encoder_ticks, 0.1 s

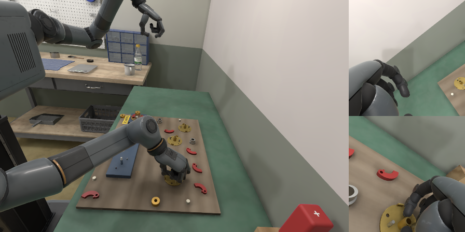R joints 38 34 -61 91 12 -73 81, 622 -106 22, 3 -1 -100, 97 -26 3, 6, tips 17 30 107, 25 61 109, 6 44 75, -13 40 67. L joints 23 72 15 125 73 -101 35, 499 357 418, 0 0 -100, -100 0 0, 14, tips 17 -25 107, 26 -67 109, 6 -44 75, -13 -41 67. Torso joints 744. Base. Camera 558 -513 512, 8 86 -51, 99 -4 10
2482,2438,1354,3082,2181,1221,2974,6,17,30,107,25,61,109,6,44,75,-13,40,67,2311,2868,2220,3474,2878,897,2447,14,17,-25,107,26,-67,109,6,-44,75,-13,-41,67,744,0,0,2048

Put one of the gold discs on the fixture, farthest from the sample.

2481,2436,1353,3078,2179,1225,2975,2,17,32,107,25,56,109,6,44,75,-13,40,67,2311,2868,2220,3474,2878,898,2447,14,17,-25,107,26,-68,109,6,-44,75,-13,-41,67,744,0,0,2048
